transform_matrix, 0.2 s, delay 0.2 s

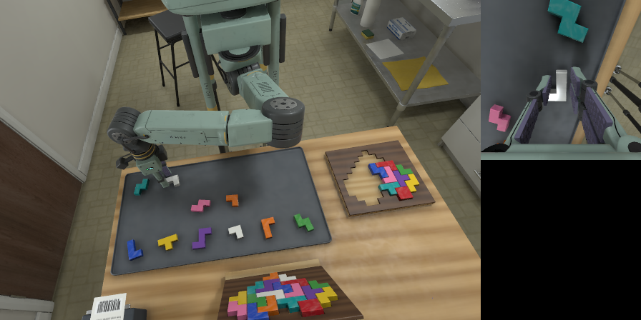R 510 -304 37, 0 0 -100, -99 -16 0, 28. Base. Camera 942 -56 704, -56 0 -83, 14 98 -10
matrix: 0.162 -0.987 0.000 0.510 -0.987 -0.162 0.001 -0.304 -0.001 0.000 -1.000 0.037; gripper: 0.028
base: 0.000 0.000 0.000

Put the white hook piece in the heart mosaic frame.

matrix: 0.162 -0.987 -0.001 0.509 -0.987 -0.162 0.001 -0.305 -0.001 0.000 -1.000 0.029; gripper: 0.009
